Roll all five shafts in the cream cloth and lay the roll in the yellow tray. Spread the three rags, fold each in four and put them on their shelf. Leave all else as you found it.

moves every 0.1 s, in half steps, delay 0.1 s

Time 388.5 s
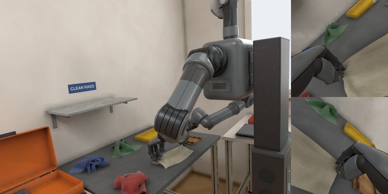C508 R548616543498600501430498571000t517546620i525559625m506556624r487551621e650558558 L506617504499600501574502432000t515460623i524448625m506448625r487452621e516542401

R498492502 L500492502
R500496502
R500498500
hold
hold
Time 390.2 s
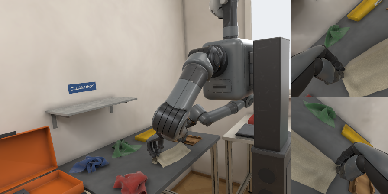C508 R546611545498600501430498571000t517546620i525559625m506556624r487551621e649557559 L505612506499600501574502432000t515460623i524448625m506448625r487452621e515541401

R496492504 L496492502
R498490502 L498492502
R498492502 L498492502
L498494502
R500498502
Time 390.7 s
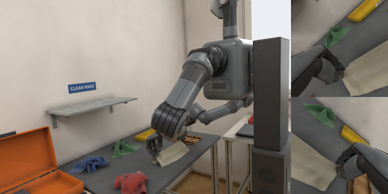C508 R546610546498600501430498571000t517546620i525559625m506556624r487551621e649557560 L504611506499600501574502432000t515460623i524448625m506448625r487452621e514540401

hold
hold
hold
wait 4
R500496500 L500494500
R500492502e496496508 L500492500
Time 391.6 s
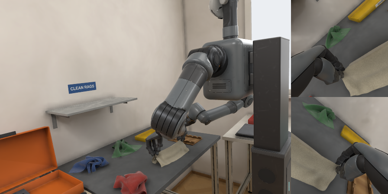C508 R546610546499600501430498571000t517546620i525559625m506556624r487551621e649557560 L504611506499600501574502432000t515460623i524448625m506448625r487452621e514540401

R498490502 L498492500
R498492502 L498492502
R498492502 L498490502
R498490502 L498490500
R498490502 L498490500
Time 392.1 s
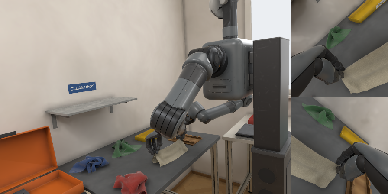C508 R545608546499600501430498571000t517546620i525559625m506556624r487551621e648557561 L503609507499600501574502432000t515460623i524448625m506448625r487452621e513540401

R498490504 L498490500
R498490504 L498490502e490492502
R500492502 L500492502
R500492502 L500492500
R498492502 L500492500
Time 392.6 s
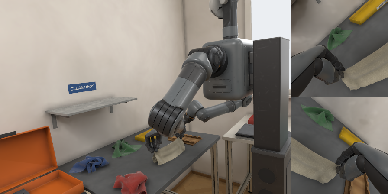C508 R544606547499600501430498571000t517546620i525559625m506556624r487551621e648557561 L503607507499600501574502432000t515460623i524447625m506448625r487452621e512539402

hold
R500496500 L500496500
hold
R502498500
hold
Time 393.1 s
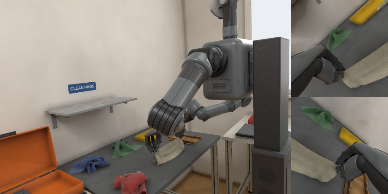C508 R544605547499600501430498571000t517546620i525559625m506556624r487551621e647557561 L503606507499600501574502432000t515460623i524447626m506448625r487452621e512539402

hold
hold
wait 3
R500494500 L500492500
R500488502 L500488500
R500484502 L500486500
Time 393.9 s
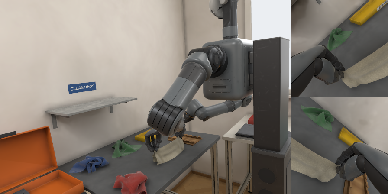C508 R544604547499600501430498571000t517546620i525559625m506556624r487551621e647557562 L503605507499600501574502432000t515460623i524447626m506448625r487452621e512538402

R500484502 L500484498
R500484502 L500484498
R500486500 L500486500
R500486500 L498486500
R500484502 L498484500
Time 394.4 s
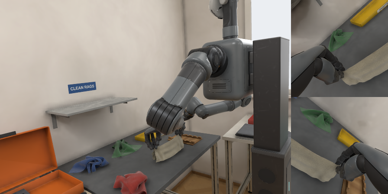C508 R544601548499600501430498571000t517546620i525558625m506556624r487551621e647556562 L502602507499600501574502432000t515460623i524447626m506448625r487452621e511537401

R500484502 L500484500
R500486502 L500484500
R500486500 L500486500
R500486500 L500486500
R500490500 L500490498
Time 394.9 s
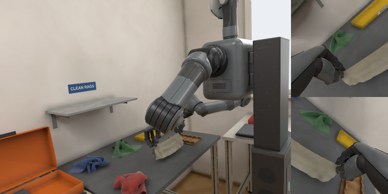C508 R543598548499600501430498571000t517546620i525558625m506556624r487551621e646556562 L502599508499600501574502432000t515460623i524447626m506448625r487452621e510536401

hold
R502496500
hold
hold
hold
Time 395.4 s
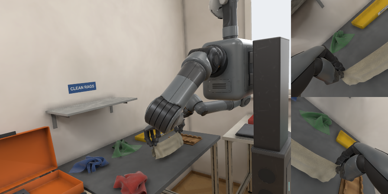C508 R543597548499600501430498571000t517546620i525558625m506556624r487551621e646556562 L502598507499600501574502432000t515460623i524447626m506448625r487452621e510536401

hold
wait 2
R498480502 L498478502
R496460506e490494512 L496460506
R493452512e487492515 L493452512
R493454518e487494513 L493452516
